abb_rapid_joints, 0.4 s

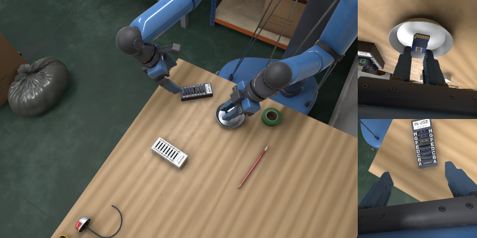R joints -26 61 32 19 -114 44, 568 94 91, -45 11 -88, 24 97 0, 94. L joints 16 -10 131 16 -91 -25, 452 257 31, 53 -13 -84, 25 97 0, 24. Torso joints 588. Camera 720 602 876, -12 -41 -90, -92 38 -5
T_ROB_R: MoveAbsJ [-25.7,60.9,32.5,19.2,-114.2,44.3], vmax, fine, tool0;
T_ROB_R: g_MoveTo 93.9;
T_ROB_L: MoveAbsJ [15.8,-10.3,131.0,15.9,-91.3,-25.5], vmax, fine, tool0;
T_ROB_L: g_MoveTo 24.0;
Set_torso [587.7];

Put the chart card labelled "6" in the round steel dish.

T_ROB_R: MoveAbsJ [-25.7,60.8,32.6,19.2,-114.3,44.3], vmax, fine, tool0;
T_ROB_L: MoveAbsJ [15.6,-10.5,130.2,15.7,-90.4,-25.6], vmax, fine, tool0;
T_ROB_L: g_MoveTo 22.8;
